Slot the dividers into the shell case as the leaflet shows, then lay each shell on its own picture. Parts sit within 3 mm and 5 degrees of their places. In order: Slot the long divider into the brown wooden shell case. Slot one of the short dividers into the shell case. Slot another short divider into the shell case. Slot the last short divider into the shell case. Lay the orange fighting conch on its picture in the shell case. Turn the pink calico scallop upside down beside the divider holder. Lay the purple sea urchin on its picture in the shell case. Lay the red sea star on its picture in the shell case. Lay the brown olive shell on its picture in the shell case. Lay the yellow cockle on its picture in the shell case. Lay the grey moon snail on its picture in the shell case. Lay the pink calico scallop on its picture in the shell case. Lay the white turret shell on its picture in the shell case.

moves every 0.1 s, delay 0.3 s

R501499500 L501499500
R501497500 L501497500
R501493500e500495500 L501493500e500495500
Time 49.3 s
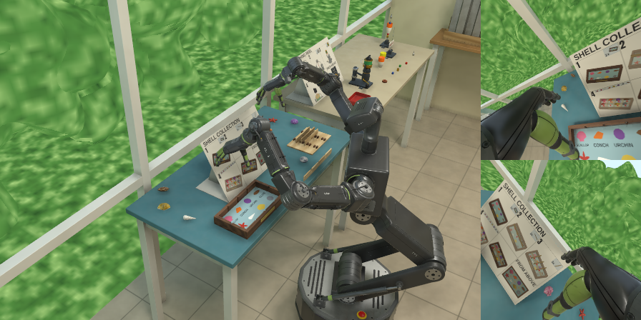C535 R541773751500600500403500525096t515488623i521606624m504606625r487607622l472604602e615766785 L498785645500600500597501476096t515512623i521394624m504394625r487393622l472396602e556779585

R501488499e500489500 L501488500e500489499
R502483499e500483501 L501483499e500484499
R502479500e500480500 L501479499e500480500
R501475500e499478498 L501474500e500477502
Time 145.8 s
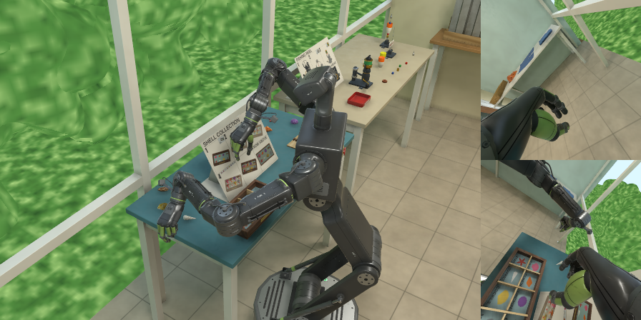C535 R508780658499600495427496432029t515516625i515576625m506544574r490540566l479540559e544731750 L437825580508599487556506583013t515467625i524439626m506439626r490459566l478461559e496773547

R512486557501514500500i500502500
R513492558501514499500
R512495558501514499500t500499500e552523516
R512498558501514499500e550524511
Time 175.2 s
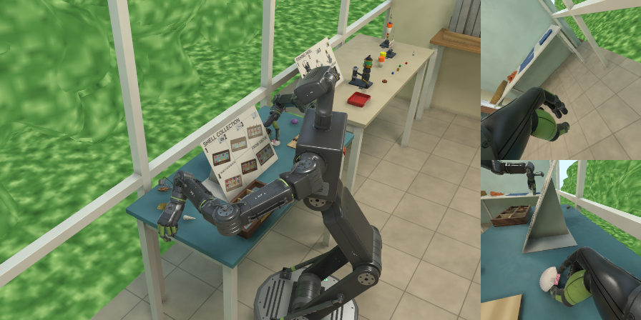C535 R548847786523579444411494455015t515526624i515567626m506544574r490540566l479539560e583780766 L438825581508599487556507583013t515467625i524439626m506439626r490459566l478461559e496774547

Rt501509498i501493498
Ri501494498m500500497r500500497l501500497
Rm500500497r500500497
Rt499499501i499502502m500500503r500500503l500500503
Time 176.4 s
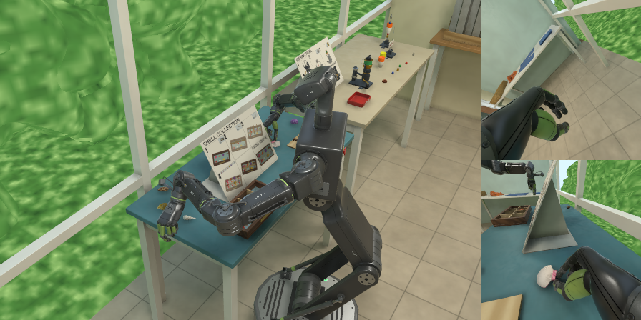C535 R548847786523579444411494455000t515537623i516557625m506543573r490540565l479539559e584780766 L438825581508599487556507583013t515467625i524439626m506439626r490459566l478461559e496774547

R500493500500497500500t500471500i499530500
R500492499501496500500t500480499
R500492498501496500500t500491499i500508499
R502493497501496500500
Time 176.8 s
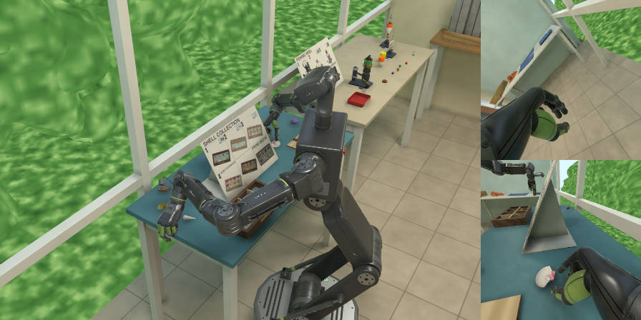C535 R547846787524579444411494454026t515519626i515576627m506544574r490540565l478539559e582780766 L438825581508599487556507583013t515467625i524439626m506439626r490459566l478461559e496774547

R502494496500496500500e505499500
R502495494500497500500e507499501
R502496493500497499500e508496501
R503496493501497500500e508494503
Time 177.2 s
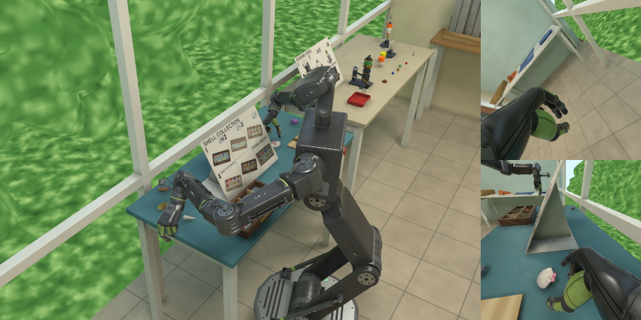C535 R547843786527580447414495449047t515505624i515589625m506544574r490540566l478539560e582778766 L438825581508599487556507583013t515467625i524439626m506439626r490459566l478461559e496774547

R503498492501497500500
R503498492500497500500
R503499491500498500500
R503498492501498500500
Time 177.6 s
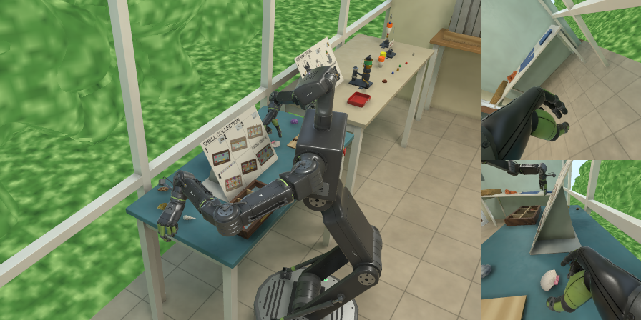C535 R548842784530580448417496445047t515505624i515589625m506544574r490540566l478539560e586777767 L438825581508599487556507583013t515467625i524439626m506439626r490459566l478461559e496774547

R503498492500498500500
R503499492500498500500
R503499494
R502499495500499500500
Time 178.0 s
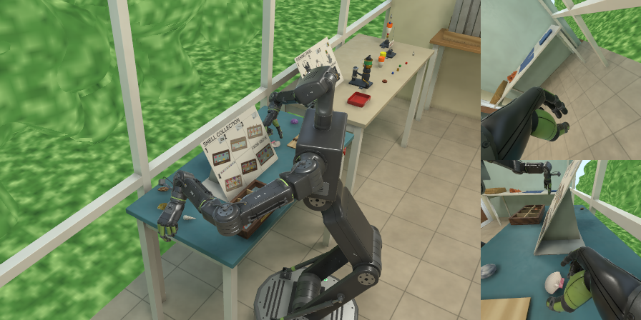C535 R549842781532580450419496441047t515505624i515589625m506544574r490540566l478539560e590774768 L438825581508599487556507583013t515467625i524439626m506439626r490459566l478461559e496774547

R501499495500499500500
hold
hold
hold
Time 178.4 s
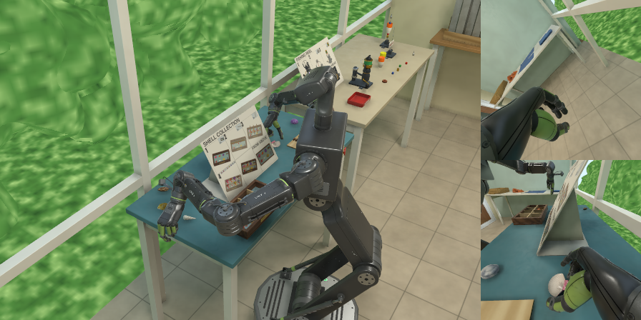C535 R550842778534580451420496440047t515505624i515589625m506544574r490540566l478539560e592773768 L438825581508599487556507583013t515467625i524439626m506439626r490459566l478461559e496774547

R501500499501499499500
R500502499501498497500
R499504499501498496500
R499505499502498495500
R500504499502498496500
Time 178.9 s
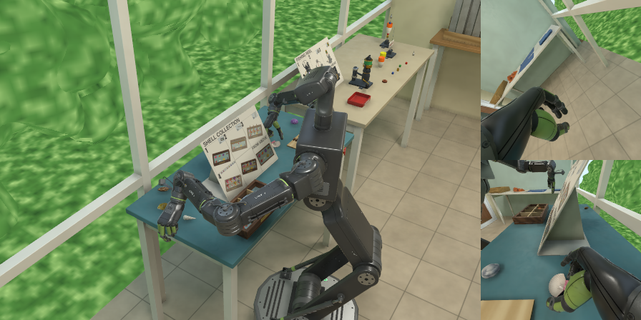C535 R550843778535580452421498439047t515505624i515589625m506544574r490540566l478539560e592773768 L438825581507599487556507583013t515467625i524439626m506439626r490459566l478461559e496774547

R500504498501499498500
R501504499
R501504499
R501503499
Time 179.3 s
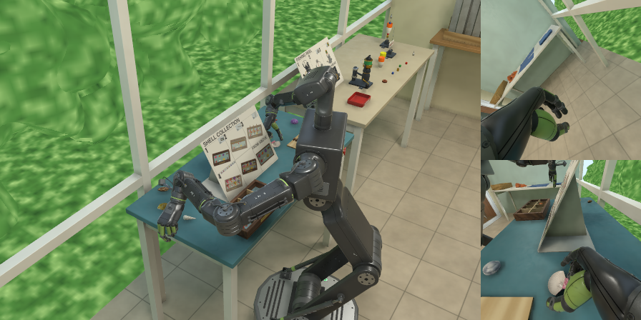C535 R550845778541579454423504437047t515505624i515589625m506544574r490540566l478539560e589775768 L438825581508599487556507583013t515467625i524439626m506439626r490459566l478461559e496774547

hold
hold
R500499498
hold
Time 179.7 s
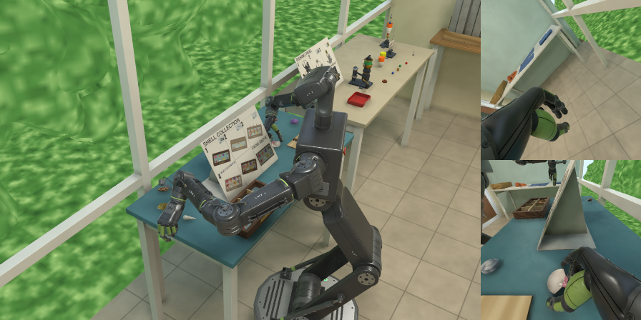C535 R550847779542579454423504437047t515505624i515589625m506544574r490540566l478539560e587776767 L438825581508599487556507583013t515467625i524439626m506439626r490459566l478461559e496774547

hold
Rt500505500i500496500
Rt500502500i500499500
Rt500505500i500496500m500500498r500500499l501500499
Rt500504500i500496500m500500501r500500501l501500500
Rt500504500m500500501
Rt500504500i500495500r500500501
Rt500504500i500495500
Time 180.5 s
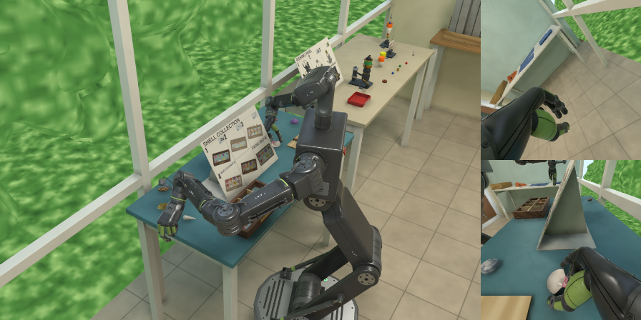C535 R550847778542579454423504437043t515508624i515586626m506544574r490540566l479539560e587776767 L438825581508599487556507583013t515467625i524439626m506439626r490459566l478461559e496774547

hold
Rt500499500i500499500
Rt500503500i500496500m500500498r500500498l500500499
Rm500500497r500500497l500500498
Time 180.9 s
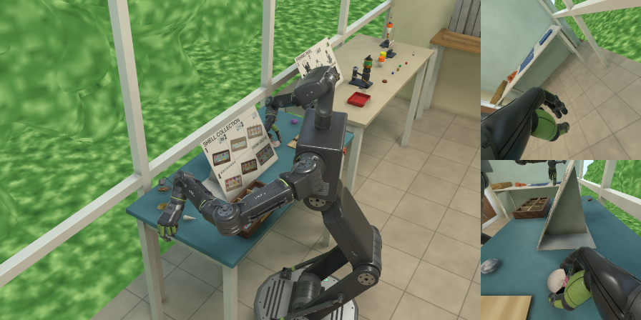C535 R550847778542579454423504437035t515512624i515581626m506544575r490540567l479539560e587776767 L438825581508599487556507583013t515467625i524439626m506439626r490459566l478461559e496774547

Rt500505500i500496500m500500497l500500497
Ri501495500m500500497r500500497
Rt501505500m500500497l500501498
Rt500504500r500501498
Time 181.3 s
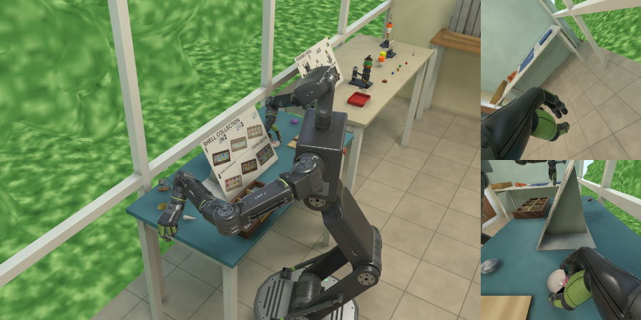C535 R550847778542579454423504437034t515513624i515579626m506544573r490540565l479539559e587776767 L438825581508599487556507583013t515467625i524439626m506439626r490459566l478461559e496774547

hold
Rt500501500i500501500
Rt500499500m500500501r500500501l500500501
Rm500500502
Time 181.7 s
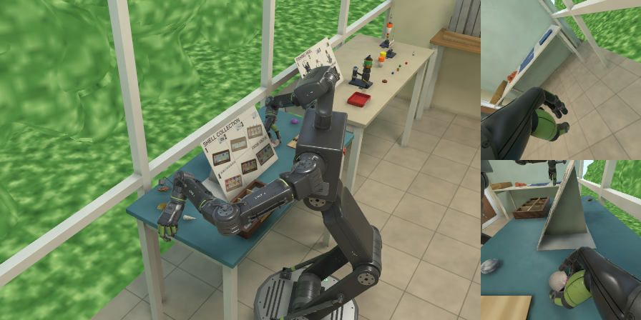C535 R550847778542579454423504437027t515518624i516574626m506544569r490540562l479540556e587776767 L438825581508599487556507583013t515467625i524439626m506439626r490459566l478461559e496774547

Rt500497500i499503500m500500505r500500502l500500502
Rr500500502
Rl500500502
Rr500500502
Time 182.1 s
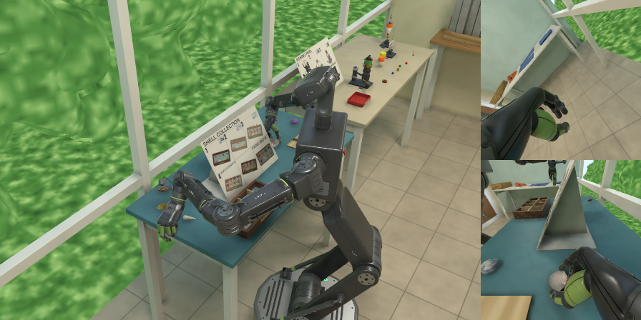C535 R550847778542579454423504437027t515518624i516575626m506544570r490541562l479540556e587776767 L438825581508599487556507583013t515467625i524439626m506439626r490459566l478461559e496774547

hold
Rt500498500i500501500l500499501
Rt500490500i500509500
hold
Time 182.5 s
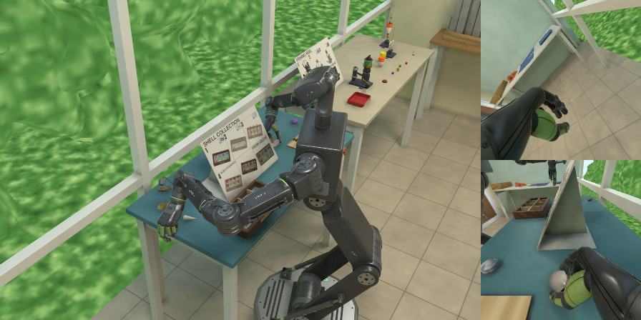C535 R550847778542579454423504437030t515516624i515578626m506544574r490541565l478540559e587776767 L438825581508599487556507583013t515467625i524439626m506439626r490459566l478461559e496774547

Rl501500500
hold
Ri500501500
hold
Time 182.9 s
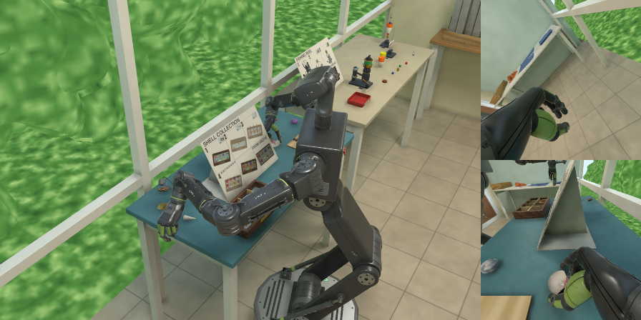C535 R550847778542579454423504437041t515509625i515585626m506544574r490541565l478539560e587776767 L438825581508599487556507583013t515467625i524439626m506439626r490459566l478461559e496774547

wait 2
R501493499
R501486499
R501482499502502502500
R502480500504504504500
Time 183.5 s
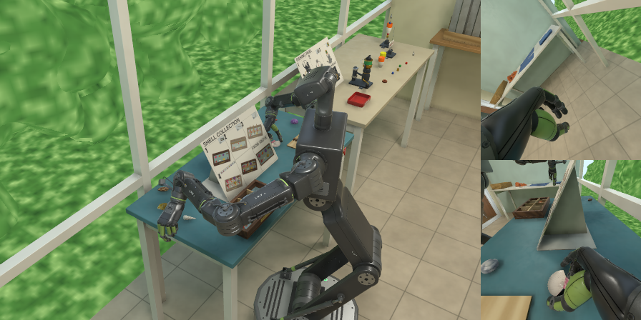C535 R550847778542578454423504437045t515506624i515587626m506544574r490541566l479539559e587776767 L438825581508599487556507583013t515467625i524439626m506439626r490459566l478461559e496774547

R504483500507506506500
R505489499510509508500
R505492499511510509500
R505493500511510509500
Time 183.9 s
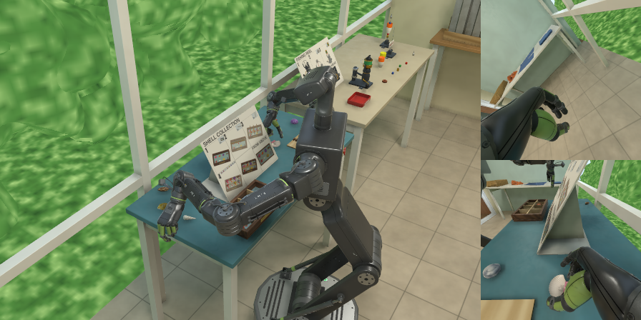C535 R550840779537582456420504440045t515506624i515587626m506544574r490541566l479539559e594770768 L438825581508599487556507583013t515467625i524439626m506439626r490459566l478461559e496774547

R504494500512510508500
R504494500512510507500
R504494499512510507500
R504494499513511507500
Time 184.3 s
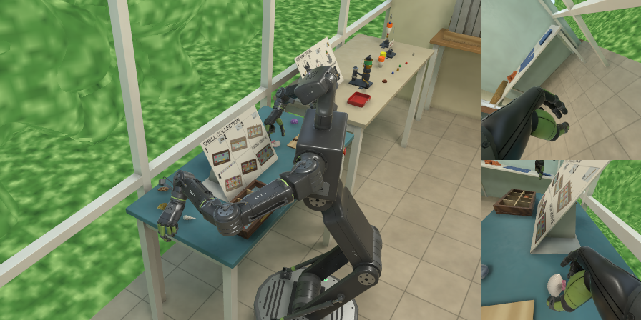C535 R551837779520592467412502453045t515506624i515587626m506544574r490541566l479539559e607757768 L438825581508599487556507583013t515467625i524439626m506439626r490459566l478461559e496774547

R504494499512510506500e521482490
R504494499511508505500e520488490
R503496499508506503500e514494493
R502498499505504502500e508498496
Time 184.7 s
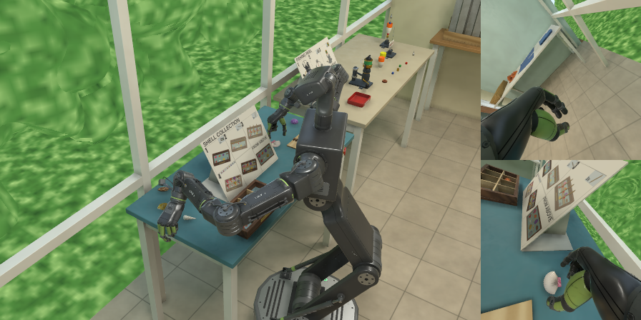C535 R552836780507598483405501468045t515506624i515587626m506544574r490541566l479539559e617745764 L438825581508599487556507583013t515467625i524439626m506439626r490459566l478461559e496774547

hold
hold
R501498499
hold
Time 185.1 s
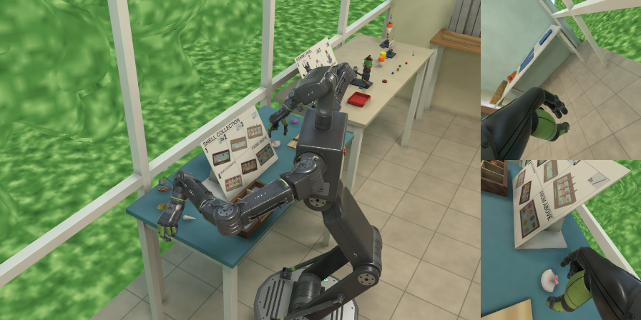C535 R553835781502600493403500475045t515506624i515587626m506544574r490541566l479539559e624742761 L438825581508599487556507583013t515467625i524439626m506439626r490459566l478461559e496774547

hold
Rt500499500i501502500m500500502
Rt500495501i503507501m499502516
Rt500488500i506511500m498515536
Rt500485499i506512500m499547547
Rt500487498i506512498m501559534
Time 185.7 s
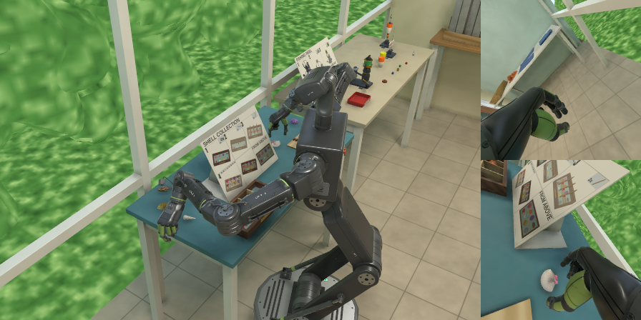C535 R553835781501600493403500475046t515505624i515588626m506544575r490541566l479539559e624742761 L438825581507599487556507583013t515467625i524439626m506439626r490459566l478461559e496774547

Rm502543514
Rm502523501
hold
Rt500502501i500498501m500498500
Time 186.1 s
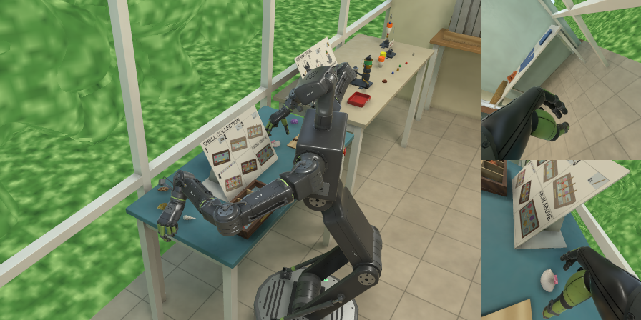C535 R553835781502600493403500475094t515489623i523604625m505593626r490541566l479539559e624742761 L438825581508599487556507583013t515467625i524439626m506439626r490459566l478461559e496774547

R500499499500502500500t500514501i500488501m500489500
R500500499501506500500t500511501m500488500e505501498
R500501498501510500500t500513501i500488500m500488500
R500501498501514500500i500490500m500488500e507498496
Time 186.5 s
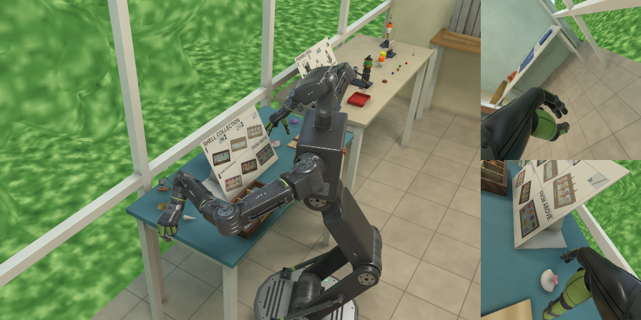C535 R553835781502600493403500476096t515489623i524604625m507602625r490541566l479539559e624742761 L438825581508599487556507583013t515467625i524439626m506439626r490459566l478461559e496774547

R500502498501516500500t500505499i500488500m500488500
R499502498502518501500t500508499i500489500m500494500
R499503498502518500500t500510500i500496500m500495500
R500503498502518500500t500506500m500499500
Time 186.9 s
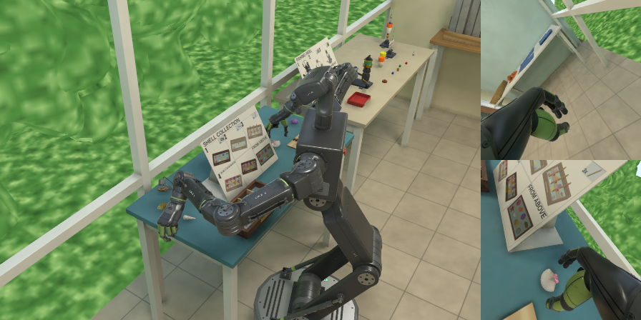C535 R552836780500600494400500493069t515503625i523588626m506586625r490541566l479539559e626741759 L438825581508599487556507583013t515467625i524439626m506439626r490459566l478461559e496774547

R500503498502518500500t501510499i500493499m500491498r500500499l500500499
R500502499501517500500t500503500i500498500m500498500r500500501l500499500
R500502498501515500500t501514498i500492499m500492498r500500499l500500499e473480504
R500502498501515500500t500499500i500502500m500503501r500500501l500500501e467478504
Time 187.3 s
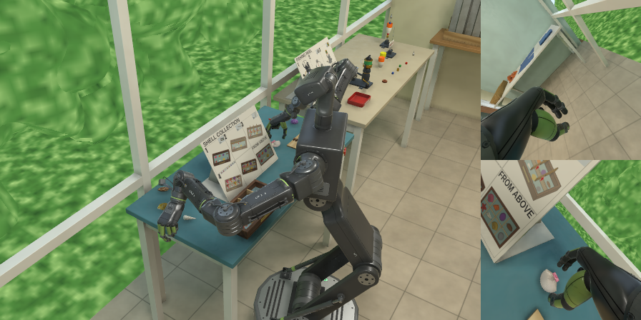C535 R552837780499600496402499520054t515512625i523581626m506580625r490541566l479539559e625737759 L438825581508599487556507583013t515467625i524439626m506439626r490459566l478461559e496774547

R499502497501516500500
R500503498501518499500t499493501
R501503498501518499500
R501503498501517499500e465491501
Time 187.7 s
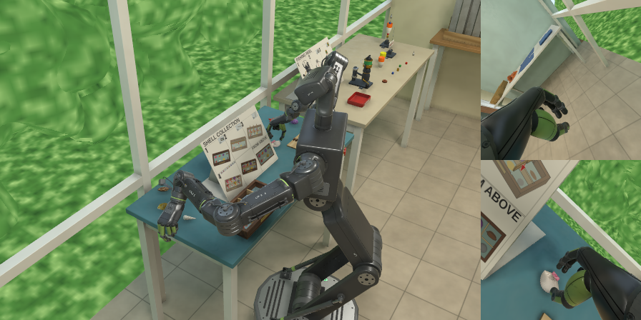C535 R551839780498600498410499543041t516520624i523576625m506576625r490541565l479539559e614728761 L438825581507599487556507583013t515467625i524439626m506439626r490459566l478461559e496774547

R500502499502516499500
R500502498501512499500e475497500
R501500499501508500500
R501500499501505500500e487499500
